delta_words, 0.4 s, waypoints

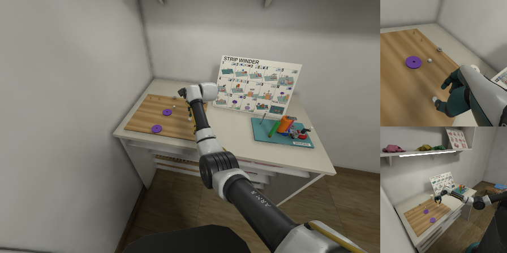R 3 523 607, -21 98 -3, -14 0 99, 15, tips 15 26 124, 16 68 125, 6 44 74, -10 40 66, -21 39 60. Base. Head -8 43. Camera 598, 0 72 69, 100 -1 0

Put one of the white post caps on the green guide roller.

R down 51 tipaway 0i500500500m500500500l500500500 B500500500
